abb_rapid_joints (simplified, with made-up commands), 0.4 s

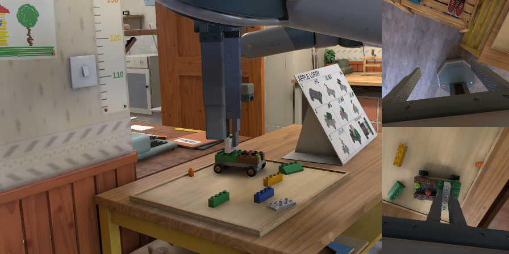R joints 103 64 -113 76 -81 81 -68, 619 -588 893, 0 1 -100, 98 -21 0, 15. L joints 104 28 -79 110 -72 102 -95, 515 88 1090, 0 0 -100, 0 -100 0, 128. Torso joints 652. Base. Camera 404 717 1212, 24 -95 -20, -97 -24 -5
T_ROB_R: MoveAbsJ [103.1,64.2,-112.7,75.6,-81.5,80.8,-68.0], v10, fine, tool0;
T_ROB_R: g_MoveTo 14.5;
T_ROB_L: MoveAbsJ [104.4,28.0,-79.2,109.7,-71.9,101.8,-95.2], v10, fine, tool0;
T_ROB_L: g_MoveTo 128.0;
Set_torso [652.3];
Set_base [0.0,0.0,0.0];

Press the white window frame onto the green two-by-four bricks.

T_ROB_R: MoveAbsJ [102.9,64.1,-112.7,75.6,-81.5,80.6,-68.0], v10, fine, tool0;
T_ROB_R: g_MoveTo 0.0;
Set_base [-0.1,-0.1,0.0];
